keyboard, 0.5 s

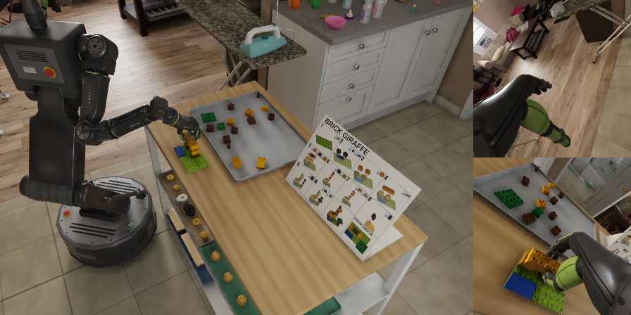R -193 992 1163, 1 100 0, 89 -1 45, 25, tips 15 27 124, 24 67 125, 7 68 125, -10 42 56, -22 41 51. L -899 735 1792, 0 100 0, -20 0 -98, 96, tips 15 12 123, 21 -106 124, 4 -106 125, -13 -107 122, -28 -104 102. Base. Camera 1070, 0 69 73, 100 0 0

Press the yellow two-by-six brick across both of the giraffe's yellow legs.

R> d1 f10 w5 e2 x15 thumb 1 0 0 ring 0 1 0
